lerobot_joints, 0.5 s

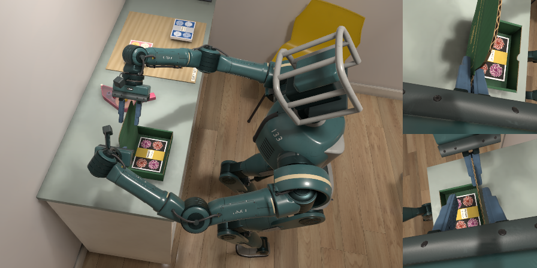R joints 92 9 -58 51 -82 87 -42, 593 27 238, 4 64 -77, 100 -6 0, 40. L joints 78 17 -45 49 -88 96 -64, 611 89 147, -4 -67 -74, -100 6 0, 2. Torso joints 278. Camera 382 624 1103, -3 -55 -83, -99 -8 9
{"right_j1.pos": 91.6, "right_j2.pos": 8.8, "right_j3.pos": -57.5, "right_j4.pos": 51.1, "right_j5.pos": -81.7, "right_j6.pos": 87.3, "right_j7.pos": -42.4, "right_grip.pos": 37, "left_j1.pos": 78.0, "left_j2.pos": 17.4, "left_j3.pos": -44.8, "left_j4.pos": 49.2, "left_j5.pos": -87.9, "left_j6.pos": 95.5, "left_j7.pos": -63.8, "left_grip.pos": 1, "t1.pos": 278.4}

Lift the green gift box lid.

{"right_j1.pos": 85.7, "right_j2.pos": 15.5, "right_j3.pos": -58.0, "right_j4.pos": 69.3, "right_j5.pos": -82.6, "right_j6.pos": 83.7, "right_j7.pos": -33.1, "right_grip.pos": 37, "left_j1.pos": 77.9, "left_j2.pos": 17.5, "left_j3.pos": -44.8, "left_j4.pos": 49.4, "left_j5.pos": -87.9, "left_j6.pos": 95.5, "left_j7.pos": -63.8, "left_grip.pos": 0, "t1.pos": 278.3}
